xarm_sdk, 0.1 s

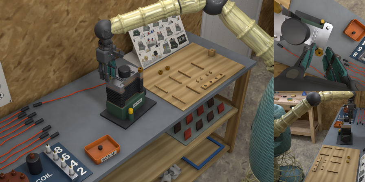R 858 104 242, 1 -1 -100, 13 99 0, 34. Camera 92 1217 1197, 38 -69 -62, -88 -48 -1
arm.set_servo_cartesian([858.2, 103.8, 241.6, -179.7, 0.4, 172.3])
arm.set_gripper_position(256)

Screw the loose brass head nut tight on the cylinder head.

arm.set_servo_cartesian([858.4, 103.7, 240.3, -179.6, -0.1, 199.3])
